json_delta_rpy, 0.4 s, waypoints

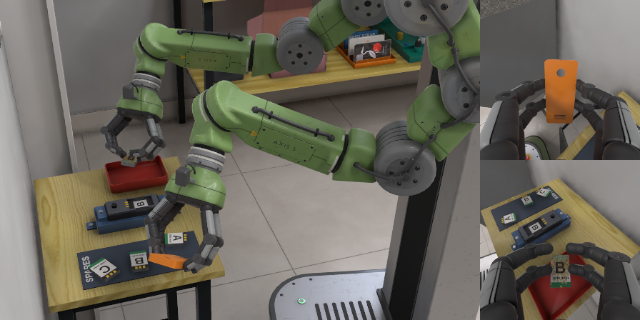R 541 -105 726, 27 66 -70, 93 -37 1, 16, tips 18 -16 131, 18 16 130, -18 20 132, -18 -20 132. L 445 282 794, 33 62 -71, 88 -47 0, 40, tips 18 28 146, 18 -27 146, -18 -27 146, -18 28 146. Base. Camera 428 1108 1552, -8 -82 -57, -100 9 1

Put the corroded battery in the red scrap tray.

{"right": {"position": {"x": 0.2, "y": -5.0, "z": -58.6}, "rotation": {"roll": -0.2, "pitch": 0.3, "yaw": 2.8}, "thumb": {"thumb_x": 0.0, "thumb_y": 0.0, "thumb_z": 0.3}, "index": {"index_x": 0.0, "index_y": 0.2, "index_z": 0.5}, "middle": {"middle_x": 0.0, "middle_y": -29.0, "middle_z": -21.0}, "ring": {"ring_x": 0.0, "ring_y": 29.0, "ring_z": -21.0}}, "left": {"position": {"x": 0.0, "y": -0.2, "z": 0.4}, "grip": 0.19, "thumb": {"thumb_x": 0.0, "thumb_y": -21.0, "thumb_z": -7.0}, "index": {"index_x": 0.0, "index_y": 31.0, "index_z": -12.0}, "middle": {"middle_x": 0.0, "middle_y": 31.0, "middle_z": -12.0}, "ring": {"ring_x": 0.0, "ring_y": -32.0, "ring_z": -12.0}}, "base": {"forward": -0.1, "left": 0.0, "turn_left": 0.0}}
